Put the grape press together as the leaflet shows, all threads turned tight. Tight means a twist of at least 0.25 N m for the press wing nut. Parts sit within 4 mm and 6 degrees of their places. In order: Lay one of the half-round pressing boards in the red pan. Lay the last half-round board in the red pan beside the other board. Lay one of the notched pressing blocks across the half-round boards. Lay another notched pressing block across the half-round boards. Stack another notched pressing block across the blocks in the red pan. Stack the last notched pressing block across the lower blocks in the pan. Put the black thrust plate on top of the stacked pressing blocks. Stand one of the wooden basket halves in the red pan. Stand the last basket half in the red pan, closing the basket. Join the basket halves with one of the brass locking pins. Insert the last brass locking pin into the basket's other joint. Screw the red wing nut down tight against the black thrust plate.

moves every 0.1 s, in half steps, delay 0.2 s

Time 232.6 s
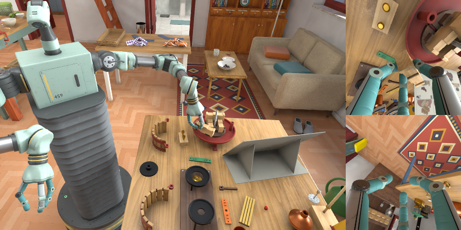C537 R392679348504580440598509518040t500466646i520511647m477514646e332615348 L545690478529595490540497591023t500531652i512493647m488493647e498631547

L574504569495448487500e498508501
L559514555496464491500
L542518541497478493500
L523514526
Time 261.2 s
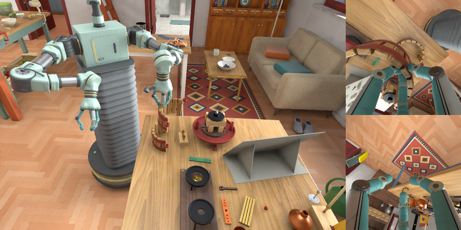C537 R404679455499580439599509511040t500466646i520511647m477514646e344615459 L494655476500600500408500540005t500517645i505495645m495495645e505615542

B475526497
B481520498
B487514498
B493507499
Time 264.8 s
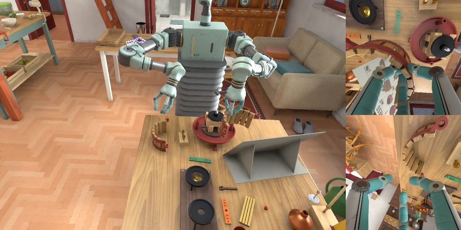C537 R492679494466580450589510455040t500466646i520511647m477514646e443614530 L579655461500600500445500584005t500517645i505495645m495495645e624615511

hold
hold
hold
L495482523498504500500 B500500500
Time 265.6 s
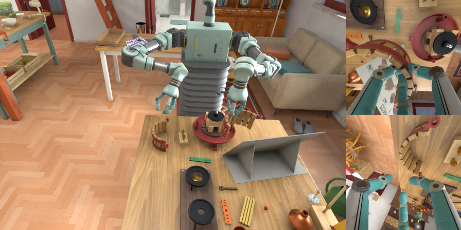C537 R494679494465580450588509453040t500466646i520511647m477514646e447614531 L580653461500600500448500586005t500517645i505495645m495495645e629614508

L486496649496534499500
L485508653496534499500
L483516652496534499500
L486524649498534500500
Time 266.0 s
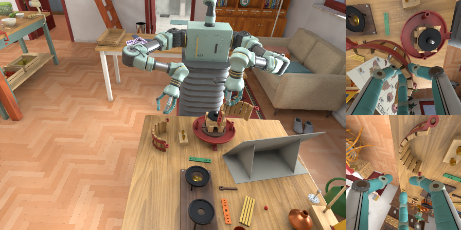C537 R495679494465580450588509453040t500466646i520511647m477514646e448614530 L578651479500600498461502592005t500517645i505495645m495495645e639610510

L485528644498534500500
L487538643498532500500
L486544640498532500500
L486558639499530498500e471540491
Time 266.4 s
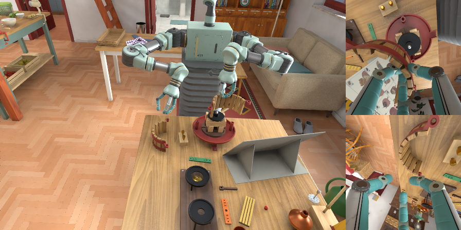C537 R494679494465580450588509453040t500466646i520511647m477514646e447614531 L575654501500600495478505598005t500517645i505495645m495495645e643609512

L487568626499528498500
L490584604499520498500
L493596576500512500500
L495602546e489608510
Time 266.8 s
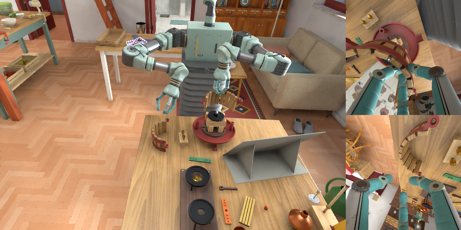C537 R494679494465580450588509453040t500466646i520511647m477514646e447614531 L573663522500600494495506600005t500517645i505495645m495495645e640613510

L500604525
L502598511
L503590505
L501574504e512586529
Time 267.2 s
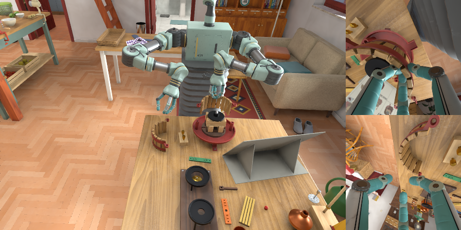C537 R494679494465580451588509453040t500466646i520511647m477514646e448615530 L571678531500600494500506600005t500517645i505495645m495495645e636628511

L501558502e510570527
L501536502e508548520
Le506526512
hold
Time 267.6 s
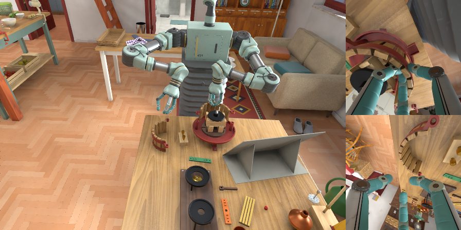C537 R494679493465580450588509453040t500466646i520511647m477514646e448614530 L572691531500600494500506600005t500517645i505495645m495495645e638641515

L501498502
hold
hold
L502504490498502500500
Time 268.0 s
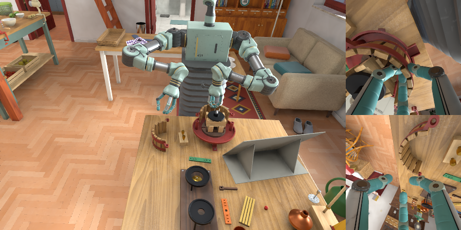C537 R494679494465580451588509453040t500466646i520511647m477514646e448615531 L572694531500600494500506600005t500517645i505495645m495495645e638644516

L503510476496502499500
L504516466
L502518466496500501500
L503516470
L501514478
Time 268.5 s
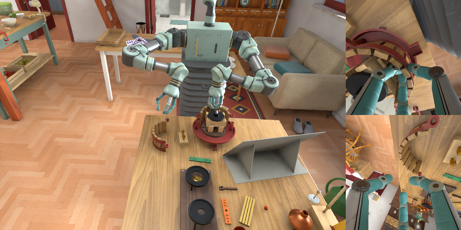C537 R494679494465580450588509453040t500466646i520511647m477514646e448615531 L572696528500600493501507600005t500517645i505495645m495495645e639646517

hold
L501502494
hold
Lt500476487
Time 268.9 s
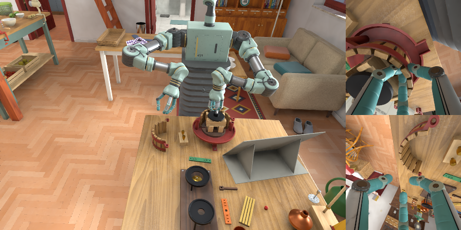C537 R494679493465580450588509453040t500466646i520511647m477514646e448615530 L572699524500600492500508600005t500517645i505495645m495495645e641649519

hold
hold
hold
Lt500482490i478514482m521514483
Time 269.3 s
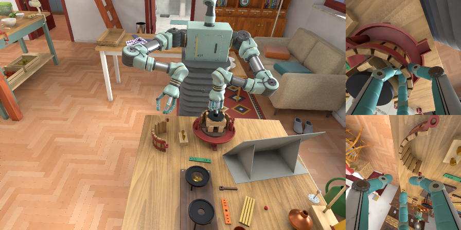C537 R494679494465580450588509453040t500466646i520511647m477514646e448615531 L572699524500600492500508600005t500517645i505495645m495495645e641649519

Lt500494497i492505495m508505495
Lt500501500i501500500m499500500
Lt500502500i502499500m498499500
Lt500503500i502499500m497499500
Lt500503500i503499500m497499500
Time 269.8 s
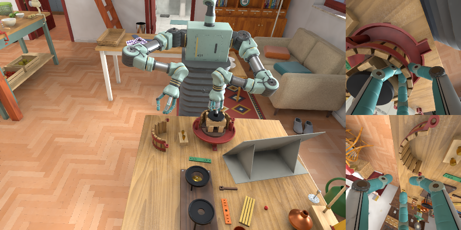C537 R494679494465580450588509453040t500466646i520511647m477514646e448615530 L572699523500600492500508600009t500519646i507494646m494494645e641649519

Lt500507501i512494500m488495501
Lt500505501i514494500m485494501
Lt500501501i510496501m490496501
Lt500497500
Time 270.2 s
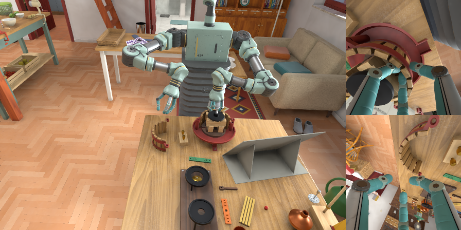C537 R494679494465580450588509453040t500466646i520511647m477514646e448615530 L572699524500600492500508600022t500525646i513491646m487491646e641649519

Lt500497500i500500501
hold
hold
hold
hold
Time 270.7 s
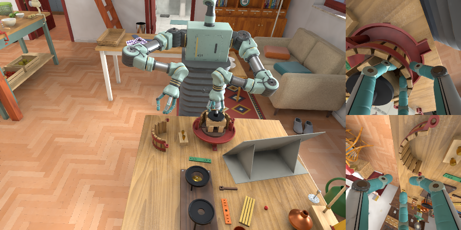C537 R494679494465580450588509453040t500466646i520511647m477514646e448615530 L572699524500600492500508600030t500523646i520488647m480488646e641649519

hold
L500500502
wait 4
R494490499511494498500t500505500i504502500 L501472502
R485486494522488495500 L504448499
R472492487535478492500t500505500 L509426490498504501500e507438477
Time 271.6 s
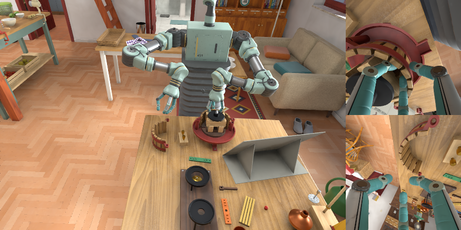C537 R494679494465580450588509453040t500466646i520511647m477514646e448615530 L572699524500600492500508600030t500523646i520488647m480488646e641649519

R463504483546472486500t500501500i500500499m502499500 L517418479495506503500e520440484
R455522479554464482500t500503499i494497498m506496498 L529420462490510506500
R452538477556460478500t500502500i501500500m499500500 L539424445486514507500
R452554477555456474500i502501500m498501500 L553430432482518508500
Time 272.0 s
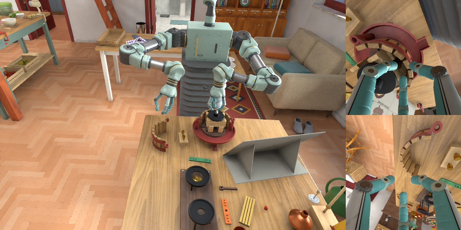C537 R491679492472587460592513463039t500471646i523513647m477513646e442614535 L573690522499600491502509600030t500523646i520488647m480488646e641641516

R452568477551456473500i503502501 L562436426479520510500
R458578478543462473500 L578440422477522511500e597504549
R465584484534468477500 L593444419475524511500e604520565
R476574488522478485500 L607446420471526512500e609530581
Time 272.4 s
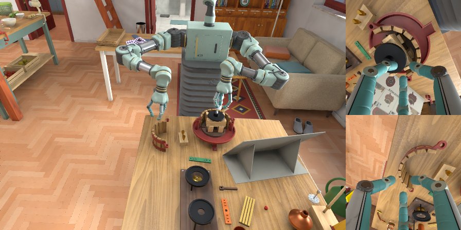C537 R484686489489598485599509486037t500473646i523513646m477513646e436619542 L579679513494598483509517598030t500523646i520488647m480488646e651635518

R487558495 L620450425469528511500e609538595
R494536499 L630454436465528510500e612544612
L638460446463530510500
L643466457459532509500
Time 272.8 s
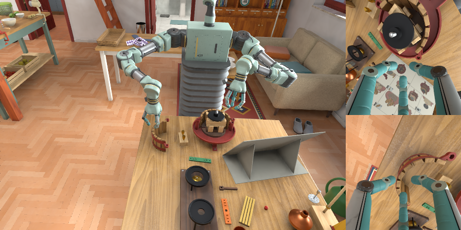C537 R480699487500600500600500501038t500473646i523514647m477513646e437626542 L594671500485595471520531593030t500523646i520488647m480488646e668639529

L644474464455532508500
L633488465455530506500e580532650
L615498463458526503500e557532628
L586510467469520501500
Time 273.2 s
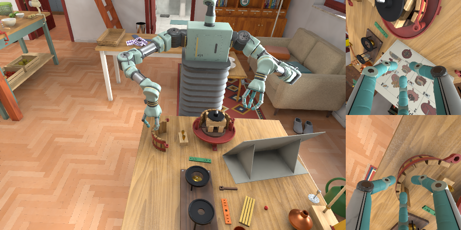C537 R479701487500600500600500502038t500473646i523514647m477513646e438627542 L614666492473586457532550581030t500523646i520488647m480488646e685644551

L560518471
L535516481
hold
hold
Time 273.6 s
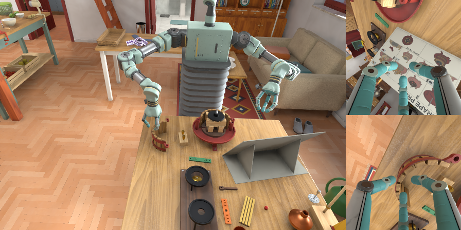C537 R480701487500600500600500502038t500473646i523514647m477513646e438628542 L630667486466577446540564566030t500523646i520488647m480488646e692648568

hold
hold
hold
hold
L497498503
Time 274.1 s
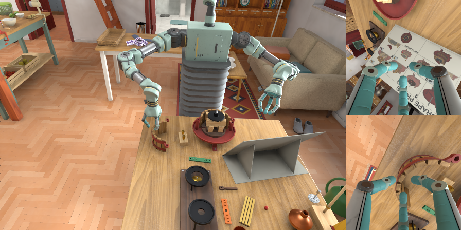C537 R480701487500600500600500502038t500473646i523514647m477513646e438627542 L632668485466576445540565565030t500523646i520488647m480488646e692649569

L495498503
hold
hold
hold
hold
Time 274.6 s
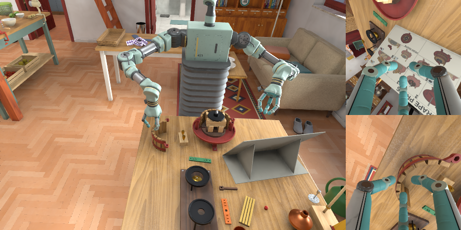C537 R480701487500600500600500502038t500473646i523514647m477513646e438627542 L632668485466576445540565565030t500523646i520488647m480488646e692649569

R500512502
R501528502
R501542502
R501546502
R501542502
R500534502
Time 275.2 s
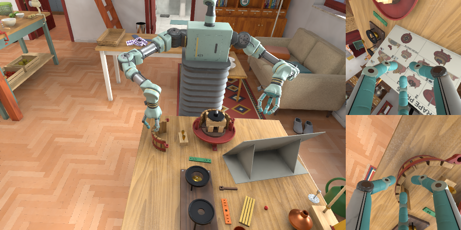C537 R480704487500600500600500502038t500473646i523514647m477513646e438629542 L631668485466576445540565565030t500523646i520488647m480488646e692649569

R500522502498500500500
hold
hold
hold
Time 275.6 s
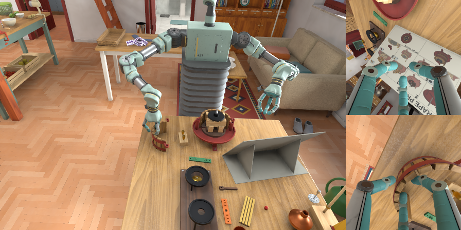C537 R480711487500600500600500502038t500473646i523514647m477513646e439633542 L631668485466576445540565565030t500523646i520488647m480488646e692649569

hold
Rt500505500i495497500m504498500
hold
Rt500505500i495497500
Rt500505500i495497499m504498500
